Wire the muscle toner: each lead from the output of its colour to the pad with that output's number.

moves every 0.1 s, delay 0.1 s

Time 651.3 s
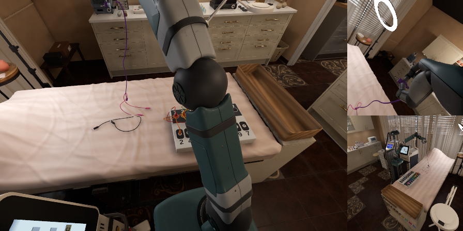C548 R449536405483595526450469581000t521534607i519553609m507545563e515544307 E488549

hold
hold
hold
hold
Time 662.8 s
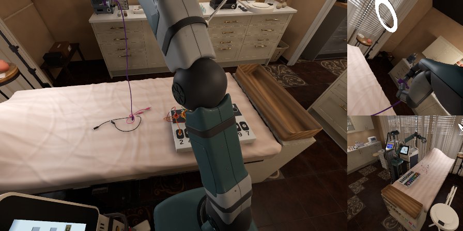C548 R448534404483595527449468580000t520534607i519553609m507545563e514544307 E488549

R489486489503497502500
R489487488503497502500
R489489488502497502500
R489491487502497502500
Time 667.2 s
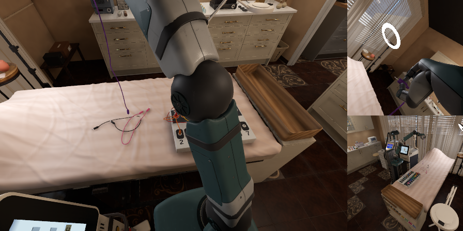C548 R432522388471589535442454568000t521534607i519553609m507545563e514540298 E488549

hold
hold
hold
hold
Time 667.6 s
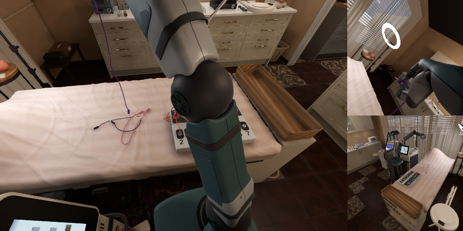C548 R432522388471589535442454568000t521534607i519553609m507545563e514540298 E488549

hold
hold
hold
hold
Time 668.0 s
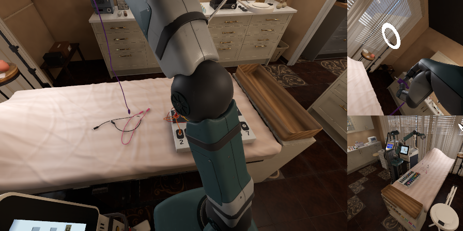C548 R432522388471589535442454568000t521534607i519553609m507545563e514540298 E488549

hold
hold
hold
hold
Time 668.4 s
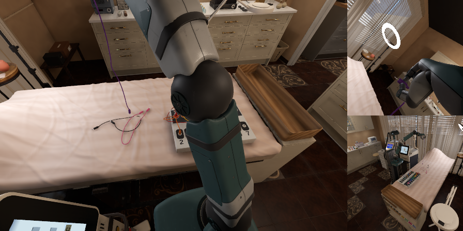C548 R432522388471589535442454568000t521534607i519553609m507545563e514540298 E488549

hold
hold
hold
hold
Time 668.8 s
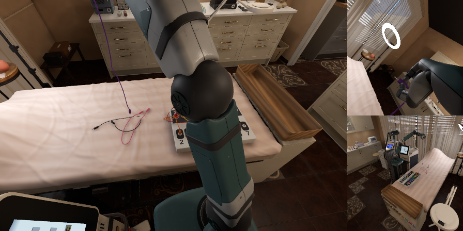C548 R432522388471589535442454568000t521534607i519553609m507545563e514540298 E488549

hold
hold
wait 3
R501500501
R504501506500501500500
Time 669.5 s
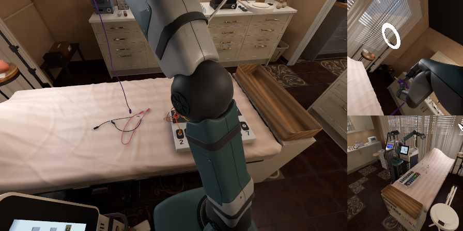C548 R432522388471589535442454568000t521534607i519553609m507545563e514540298 E488549

R507502512501502501500
R511506523502504501500
R515509531502506501500
R518513537502507502500
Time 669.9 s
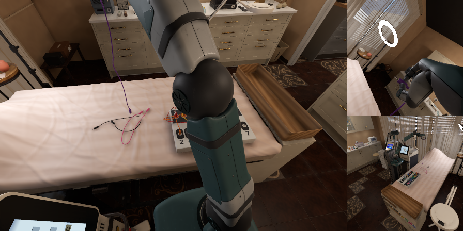C548 R437524398472588538447452570000t521534607i519553609m507545563e514541301 E488549

R519515539503507502500
R520517539503506502500
R521519540503506501500
R521521540503506501500
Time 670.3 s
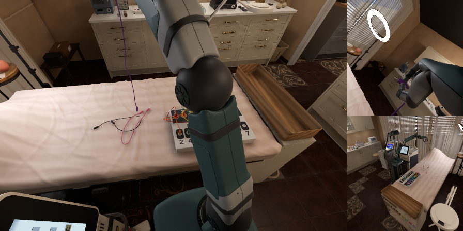C548 R444530412473586543454449573000t521534607i519553609m507545563e516542304 E488549

R521520540503506502500
R520521540503506502500
R520521540503506502500
R520520538503505501500
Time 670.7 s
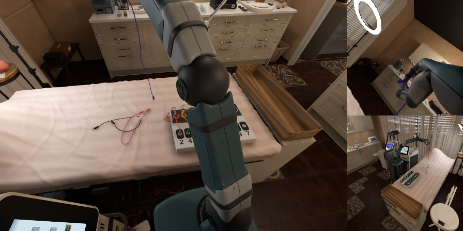C548 R452539429475584549462445574000t521534607i519553609m507545563e517546311 E488549

R519517534503505501500
R514513526502504501500
R509508517502502501500
R505503508
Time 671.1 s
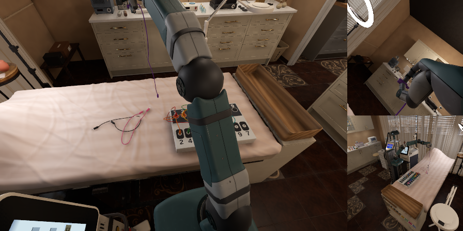C548 R458546443477582553468442575000t521534607i519553609m507545563e517551318 E488549

R503500503
Rt499521487
R500500500500500500500
hold
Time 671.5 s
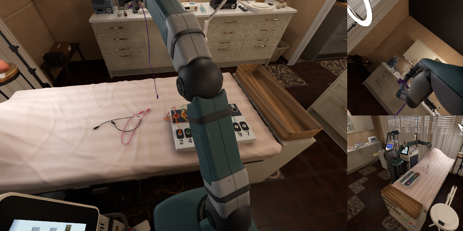C548 R459547444477581554468441574000t521534607i519553609m507545563e517552319 E488549

hold
hold
hold
hold
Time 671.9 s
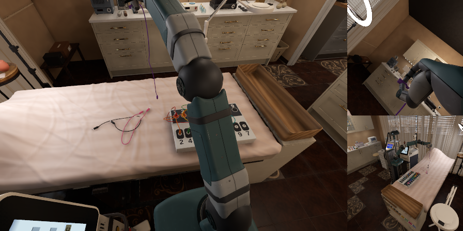C548 R459547444477581554468441574000t521534607i519553609m507545563e517551319 E488549

hold
hold
hold
hold
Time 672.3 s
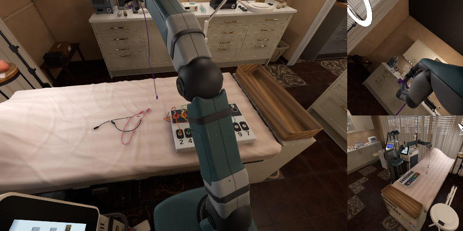C548 R459547444477581554468441574000t521534607i519553609m507545563e517551319 E488549

hold
hold
hold
hold
hold
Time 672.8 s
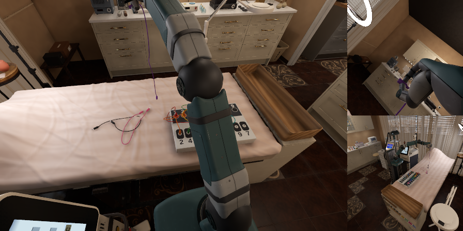C548 R459547444477581554468441574000t521534607i519553609m507545563e517551319 E488549

hold
hold
hold
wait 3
R502508500498500498500
